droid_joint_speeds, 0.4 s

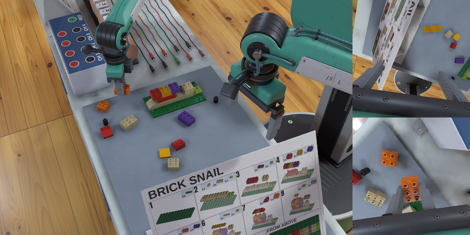R joints 99 48 -110 83 -82 77 -107, 667 -360 76, 0 0 -100, -65 -76 0, 31. L joints 115 32 -93 89 111 -100 58, 602 148 347, 1 0 -100, 0 -100 0, 110. Torso joints 535. Base. Camera 1057 545 1020, -36 -55 -75, -81 58 -3

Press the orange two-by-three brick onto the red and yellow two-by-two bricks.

[0.16, 0.18, 0.06, 0.65, -0.05, 0.11, -0.33, 0.99, -0.01, 0.00, 0.00, 0.00, 0.00, 0.00, -0.01, 0.00, 0.002, 0.000, 0.000, 0.000]
